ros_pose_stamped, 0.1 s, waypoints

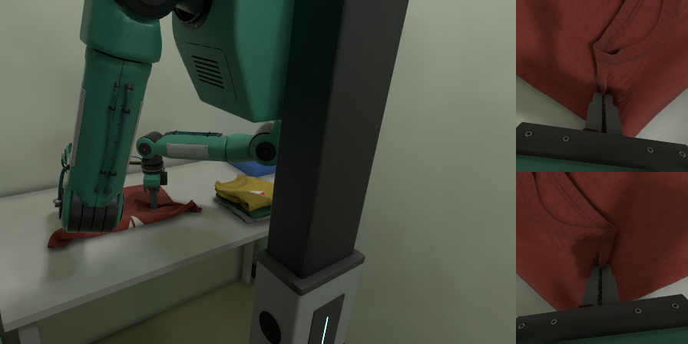R 519 45 17, 1 -1 -100, 88 -47 2, 2. L 517 247 17, 3 0 -100, -92 -40 -3, 3. Base. Camera -491 470 603, 70 -60 -38, -62 -78 9
right_pose: {position: {x: 0.5193, y: 0.0451, z: 0.0171}, orientation: {x: 0.856, y: 0.516, z: 0.001, w: 0.009}}
right_gripper: {position: 0.0025}
left_pose: {position: {x: 0.5167, y: 0.2474, z: 0.0172}, orientation: {x: -0.835, y: 0.549, z: -0.010, w: 0.009}}
left_gripper: {position: 0.0026}
base: {forward: 0.0000, left: 0.0000, turn_left: 0.000}

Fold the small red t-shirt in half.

right_pose: {position: {x: 0.5174, y: 0.0454, z: 0.0296}, orientation: {x: 0.857, y: 0.515, z: 0.003, w: 0.009}}
right_gripper: {position: 0.0000}
left_pose: {position: {x: 0.5141, y: 0.2475, z: 0.0296}, orientation: {x: -0.836, y: 0.549, z: -0.009, w: 0.009}}
left_gripper: {position: 0.0000}
base: {forward: 0.0000, left: 0.0003, turn_left: 0.000}
